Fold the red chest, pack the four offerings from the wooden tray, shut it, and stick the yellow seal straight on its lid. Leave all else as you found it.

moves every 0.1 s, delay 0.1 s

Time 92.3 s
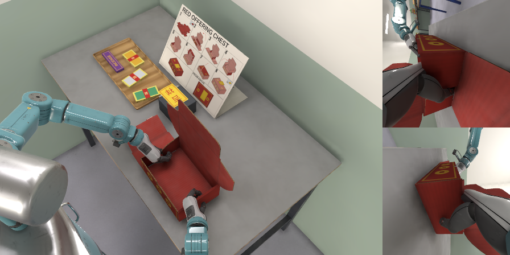C556 R510784364545573551446477581007t515540622i521561625m505563624e500747250 L475789416554574540446495584000t519458623i520446625m504447623e371725423

R499507501500501493500t502516493i499485494m500494497
R499510500502501494500t502519492m500494498
R499512499503501494500t502520491
R499514498503501494500t503523490i499485494m500494499
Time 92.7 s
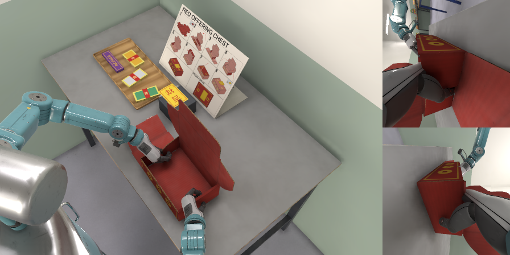C556 R510784364550572549445482582005t515539622i521558624m504561623e498749251 L475789416554574539446495584000t519458623i520446625m504447623e371725423

R499517498503501493500
R499517498503500493500
hold
R499517498
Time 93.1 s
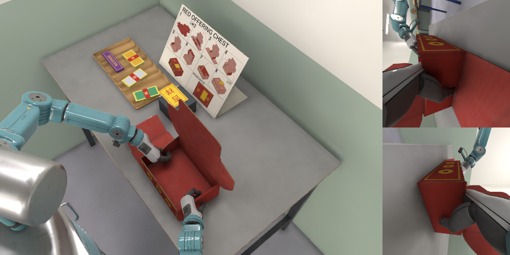C556 R509784364552570549446482582004t515539623i521556624m504560624e496750251 L475789416554574539446495584000t518458623i520446625m504447623e371725423

hold
hold
R499517498504499492500t503521491i500488495m500496498
R499518498505499491500t503519492i500490495m500497498 Lt500475487
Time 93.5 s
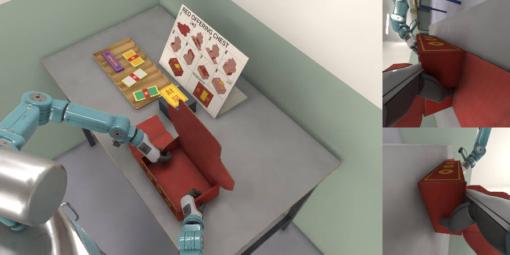C556 R509784364552570549446482583004t515539623i521556624m504560624e496750251 L475789416554574539446495584000t518458623i520446625m504448623e371725423

R499520497505500490500t503517493i499491496
R498521497505500489500t502515494i499492497m500498499
R498521497505499490500i499493497m500498499
Rt501514495
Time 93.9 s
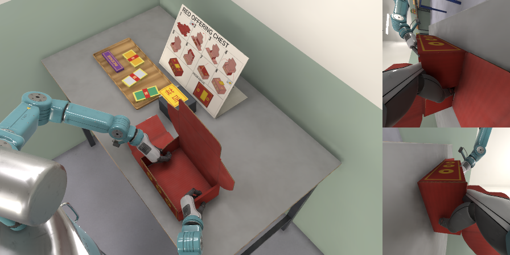C556 R510784365554568550447482582005t516538623i521557624m504560624e495751251 L475789416554574539446495584000t518458623i520446625m504447623e371725423

Rt501514495m500499499
R499522497504499490500t501513495i499494498
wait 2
R499517498502499494500t502521492i500489496m500496499
R500513498500498498500t502524489i500487494m500495498
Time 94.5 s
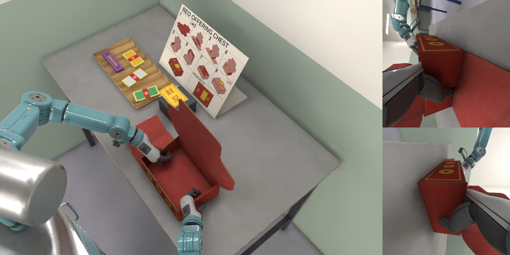C556 R509784365553568550446482582006t516538623i520556624m504560623e495751251 L475789416554574539446495584000t518458623i520446625m504447623e371725423

R501508500499498500500t503525489i499486494m501494498
R502503501499498502500i499485494
R502501500504499504500
R502499500509499506500
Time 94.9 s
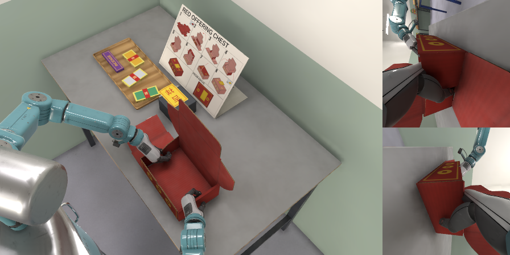C556 R510784364548574548446482582004t515539623i521557624m505560623e499749252 L475789416554574539446495584000t518458623i520446625m504447623e371725423

R501498499512499507500m500494498
R501497499512500506500t503521491i498487494
R501498499508500504500t503516494i498490496m499495498
R501499500502500501500t503517493i499489495m499494497
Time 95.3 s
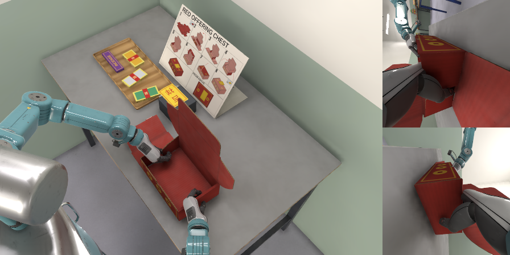C556 R510783364541570558448466578005t514539623i521557624m505561625e500747248 L475789416554574539446495584000t518458623i520446625m504448623e371725423

R500501501495499496500t504520492i500487495m500493497
R499503502490499492500t505523490i499485493m500491496
R499504502490500492500t504521491i499486494m500492496
R499505502493501493500t503516493i499489495m500494497
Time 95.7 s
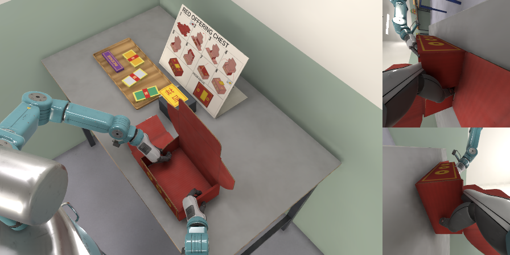C556 R510784364545572552446476580004t515539623i521557625m504561624e500747249 L475789416554574539446495584000t518458623i520446625m504447623e371725423

R499506501497501494500t503519492i500487494
R498508500500501495500t503522490i499485493m501493497
R498510499502501496500t503524489
R498513499502501496500
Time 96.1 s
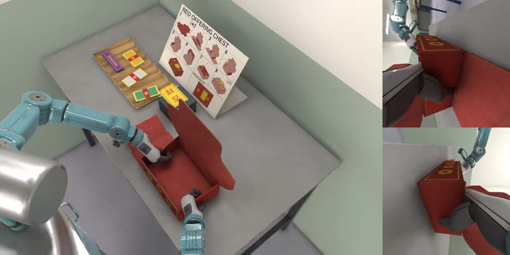C556 R510784365551570549445482582004t515539623i522556624m504560623e498749251 L475788416554574540446495584000t518458623i520446625m504447623e371725423

R498515499502500495500m500494498
R497517498502500495500
R497517498502500495500
hold
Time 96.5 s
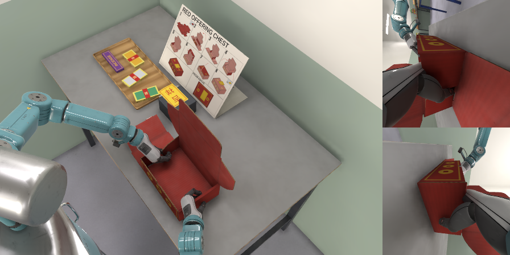C556 R510784365552569550446481582004t515539623i522556624m505560624e496750251 L475789416554574540446495584000t518458623i520446625m504447623e371725423

hold
R497518498502499493500t503523490i498487495 Lt499476487
R497519498503499491500t503520491i498489495m500496498
R497521498504500490500t503518492i499490496
R497522498504500490500t502517493i499491496m500497498
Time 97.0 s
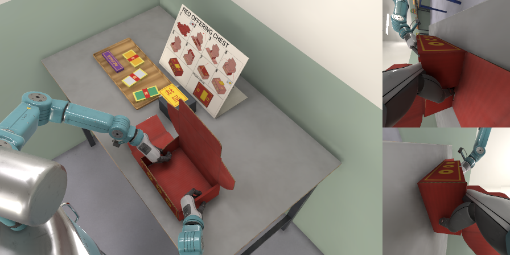C556 R510784365553568550446481582004t515538623i521556624m504559624e496751251 L475789416554574540446495584000t518458623i520446625m504448623e371725423

R497522498504499490500t502517494i499492497m500498499
Rt502516494
Ri500493497
Rt502516494
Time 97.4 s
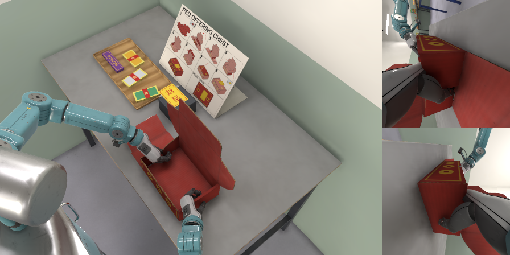C556 R509784365553568551446481582005t515537623i521555624m504559624e496751251 L475789416554574539446495584000t518458623i520446625m504448623e371725423

hold
Rt502515495
Ri499494498
hold
R498523497
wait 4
R499519498501499494500t503522490i499489495m500496498
R500514498499499498500t503526489i499486494m500495498
R501509499499499500500t504527488i499485493m500494497
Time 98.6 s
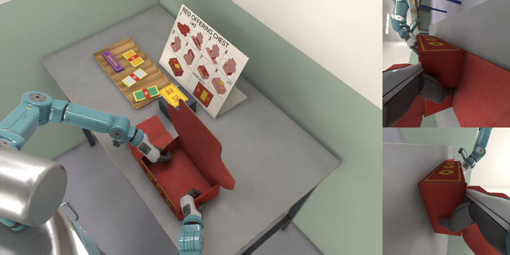C556 R509784365552570549446482582004t514538623i520556624m504559623e496750251 L475789416554574539446495584000t518458623i520446625m504448623e371725423

R502504500499499502500
R502501500503499504500
R502499500508499505500i501484493
R502497499512499506500m500493498
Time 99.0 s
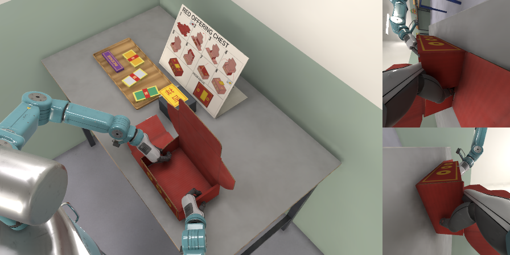C556 R509784365546574550446479582004t513539623i519556624m504559623e499748251 L475789416554574539446495584000t518458623i520446625m504448623e371725423

R502496498512499506500t505523490i501486494m500494498
R501498499508500504500t504517494i500489496m500494498
R501499500503500501500t504519492i499488495m500492497
R500501501496499496500t505522490i499486494m500491496
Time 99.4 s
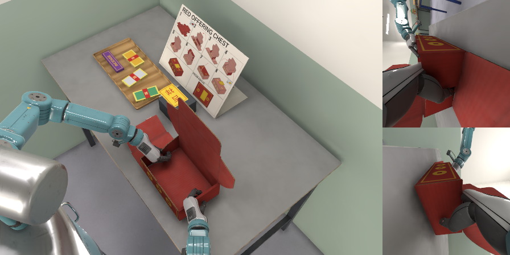C556 R510783365541570558448465578005t513539623i521556625m504561625e500746248 L475789416554574539446495584000t518458623i520446625m504448623e371725423

R500503502490499493500t505525489i499484493m500490496
R499504502490500492500
R499505501493501493500t504522491i498486494m501492497
R498506500497501494500t503517494i498489496m501495498
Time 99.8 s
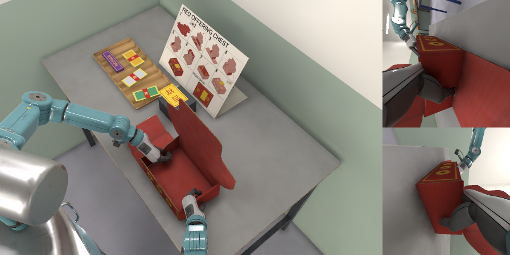C556 R510784365547572550445479581004t514539623i523556625m504560624e500747250 L475789416554574539446495584000t518458623i520446625m504448623e371725423

R498508500500501495500t503520492i498487495m501494498
R498510499501501496500t504523490i498485493m500493497
R498513499502500496500t504526488i498484493
R498515499502500496500
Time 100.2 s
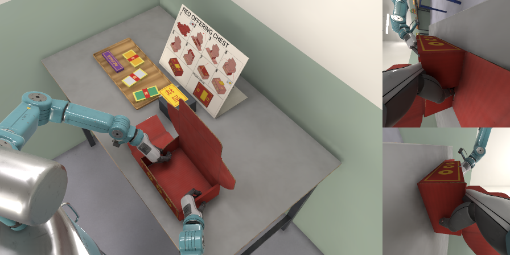C556 R510784365552570550445482582004t514538624i521556625m505559624e497749251 L475788416554574540446495584000t518458623i520446625m504448623e371725423

R498517498502501495500
hold
hold
hold
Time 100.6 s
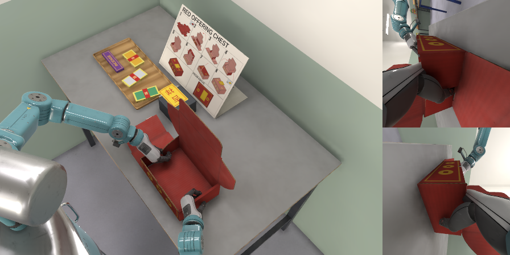C556 R509784365552569550446481582004t513538624i520556625m504559624e496750251 L475789416554574540446495584000t518458623i520446625m504448623e371725423

R498521499503500491500t505523490i500487494m500495498
R497525498505500489500t504521491i500488495
R497526498504499490500t503519492i499490495m500496498
Rt503519492i499491496m500497498
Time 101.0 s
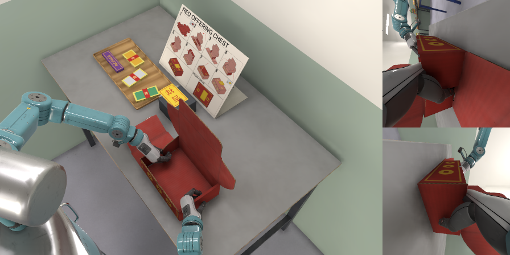C556 R509784365553567551446480582004t514537624i522555624m504559624e495751251 L475788416554574540446495584000t518458623i520446625m504448623e371725423

R501501501500500500500 L501501501500500500500
Rt503519493 Lt499476488i500515493
hold
hold
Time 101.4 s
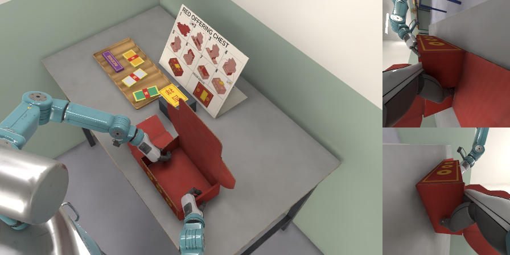C556 R510784365550571549447481583004t513538623i522556624m504559624e498749251 L475788416554574540446495584000t518458623i521446625m504448623e371725423

L500502500
R500502501502500497500t503517493 Lt499479491i498514494m501508496
R500503500502500497500 Lt499491497i499506498m501503499
R500505500503500496500 L500501500t500500499i501500500m500499500
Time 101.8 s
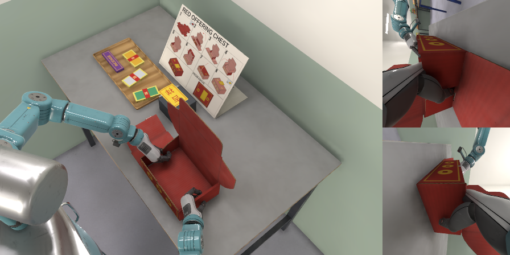C556 R509784365552569550447480582005t514538624i522556624m504559624e496751251 L475788416554574540446495584000t518459623i520446625m504448623e371725423

R500507500 L500500500t500501500i501499500
R500509500502499496500 L500499500t500499500i501500500
R500509500502499496500 L501494500498500502500t500499500i500500499
L502487501496499504500t500500499i500498500m500498500
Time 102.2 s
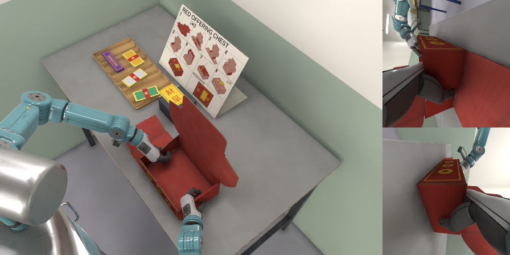C556 R509784365552568551447479582005t514537624i522555624m504560624e496751251 L475788416554574539446495584000t518461624i521444625m504447623e371724423

R501509499 L503476502493497508500t499508500i500491500m500491501
L502467502490496511500t498505500i500495500m500495501
R501509499502500495500 L502462501488496513500t498509501i500493501m500492502
L503462500488496513500t498504501i500498501m500496502
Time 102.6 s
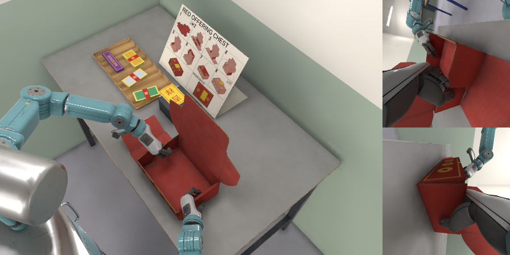C556 R509784366552568551447479582005t514538623i522555624m504560624e496751251 L475777416543585532443498582012t517466623i521438625m504440624e373720425

L511465491488497513500t499506500i500495500m500494501
L521471480489499511500t499501501i500499500m500498501
L528479472491500508500t499500500m500499500e539493497
L531488468493501505500t499498500i500501500m500502500
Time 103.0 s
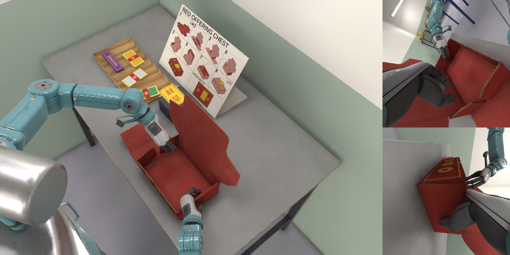C556 R509784366552568551447479582005t514538623i522556624m504560624e496751251 L480763410527595518440502580022t516471624i521434625m504435625e382714427

L532492466495502504500t500498500i500501500m500501500
L532493466495502504500t501493498i500504499m500503499
L533492465495502503500t500497500i500504500m500504500
L534494465495502502500t500497500i500505500m500505500
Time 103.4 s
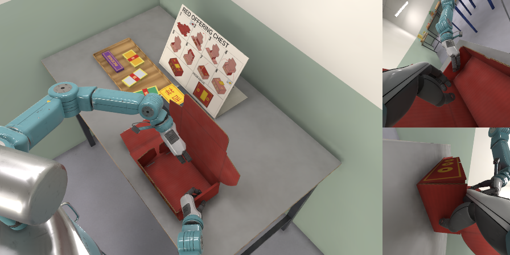C556 R509784366552568551447479582005t514538623i522556624m504560624e496751251 L493760396521597510442505581015t516467624i521437625m504437625e399714423

L536498464495501501500m500504500e538500479
L537502465495501499500t500497500i500505500m500505500e537501476
L537506466495501498500t500497500i500505500m500505500e534505473
L536510467495501497500t500497500i500505500m500505500e531508471
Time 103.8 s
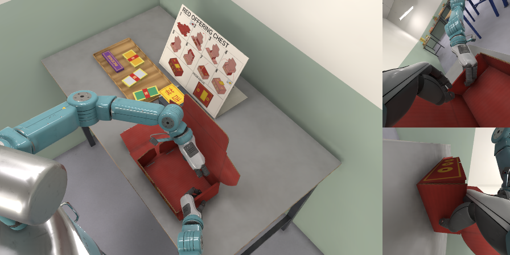C556 R509784366552568551447479582005t514538623i522556624m504560624e496751251 L508759380520598502444510582007t515465624i521442625m504443625e416714414

L527517476496501497500t500497500i500505500m500505500
L516523487t500497500i500505500m500504500
L506519496t500497500
Lt499496501
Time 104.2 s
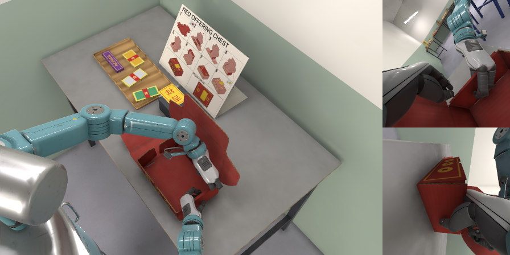C556 R509784366552568551447479582005t514538623i522556624m504560624e496751251 L518766372523597497445515582000t516461624i521448626m504449625e426718404

Lt499496500
Lt500497499i500503499m500501500
Lt501493497i499506498m501503499
L501501500t501491496i499508497m501503498
Lt500497499i499504499m500501500
Rt503517494i499492497 L500500502497500499500
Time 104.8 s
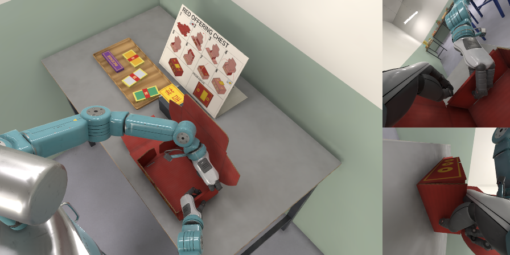C556 R509784366552568551447479582005t514538623i522556624m504560624e496751251 L518767372523597497445515582000t515458624i521449626m504451625e426719403

R501511499 L499499504492500497500
R501512499503500494500t503516494m500497499 L498500506488500495500t501497499m500500499
R501513499 L499500506488500494500t501497499i500502499
R502514498503500493500t503515495 L499502505491500496500
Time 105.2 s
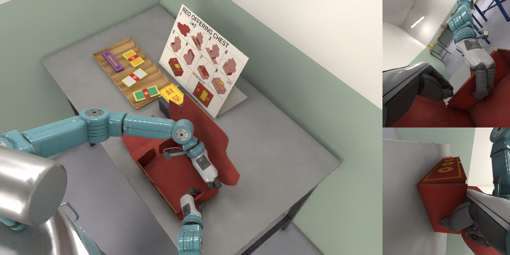C556 R509784366552568552447479582005t514538624i522556624m504560624e495751251 L518767372528595488446526580000t515459624i521450626m504451625e424722404

R502515498 L500505502
R502516498i498492497 L501506500
R502517498503500493500 L502506500
R502518498503500492500 L501506501
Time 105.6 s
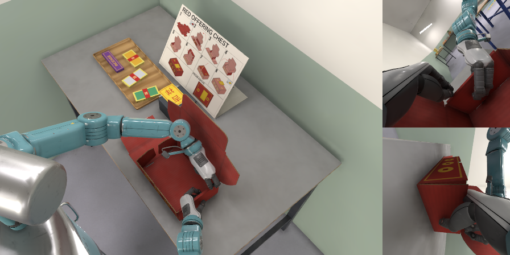C556 R509784366553567552447479582005t514538624i522556624m504560624e495751251 L518768373531593481447534578000t514461624i521451625m504451624e422726403

L501505501i500501499m500502500
L501506501t501497498
L501507500i501501499
L501507500t501495498i500503499m500502500
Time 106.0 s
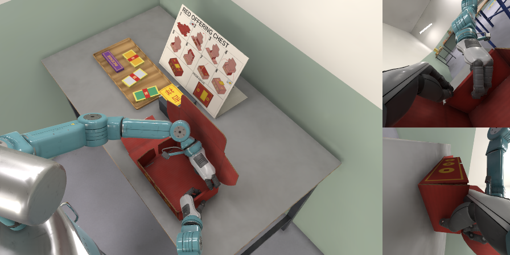C556 R509784366553567552447479582005t513538624i520556625m504560624e495751251 L518769373531593481447534578000t514460624i521451625m504451625e422726403

L501507500
Li500502499
hold
Li500502499
Lt501496498i500501499
hold
R502516498502499493500t504518493i500489496m500495498 L501504501t500497498
R502515499498498494500t505525489i499485493m500493497 L500492502
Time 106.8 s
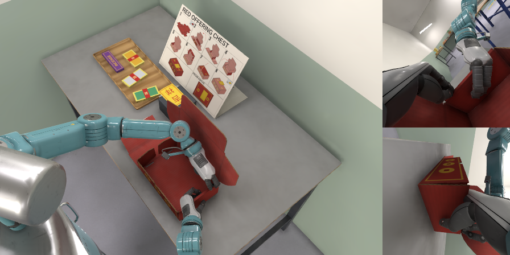C556 R509784366553567552446479582005t513538624i520556625m504560624e495751251 L517769373531593481447534578000t514459623i522452625m504452625e422726403

R502513500494496494500t505526488i499484493m500492497 L496482505500500501500i501500500
R502511500491495494500t506526488 L488479511502498503500t500498500i501496501m500498500
R502510501491495496500i500483493 L479485516503496506500t500502500i502489502m500494500e482485524
L476490519504495507500t500508501i501485502m500488501
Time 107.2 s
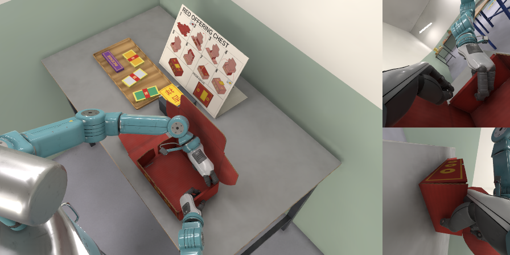C556 R509785366552571548442488581004t512539623i520557625m504559624e500748253 L515764375530594482446532578000t514461623i522453625m504452625e419724407

R502509500498499498500 L475492519504495507500t500504501i501492501m500493501
L475493520504495507500t500508501i500488501m500491501
L474494522503495507500t501502500i499495499m500497499
L473496525501494507500t501507500i499491499m500492499
